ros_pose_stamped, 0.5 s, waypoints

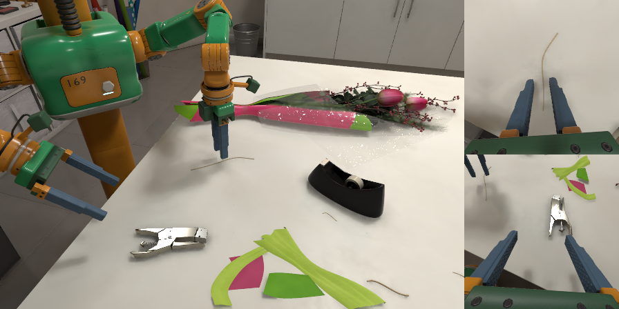R 489 -46 82, 34 68 -65, 90 -43 3, 79. L 410 226 37, 0 0 -100, 100 -1 0, 25. Camera 972 -24 505, -70 35 -62, 46 89 -2
right_pose: {position: {x: 0.4885, y: -0.0457, z: 0.0823}, orientation: {x: -0.762, y: -0.492, z: -0.363, w: 0.212}}
right_gripper: {position: 0.0786}
left_pose: {position: {x: 0.4103, y: 0.2262, z: 0.0367}, orientation: {x: -0.710, y: -0.704, z: 0.001, w: 0.002}}
left_gripper: {position: 0.0247}

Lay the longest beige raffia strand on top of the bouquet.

right_pose: {position: {x: 0.4883, y: -0.0458, z: 0.0824}, orientation: {x: -0.762, y: -0.493, z: -0.362, w: 0.212}}
left_pose: {position: {x: 0.4117, y: 0.2249, z: 0.0103}, orientation: {x: -0.708, y: -0.706, z: 0.003, w: -0.002}}
left_gripper: {position: 0.0206}
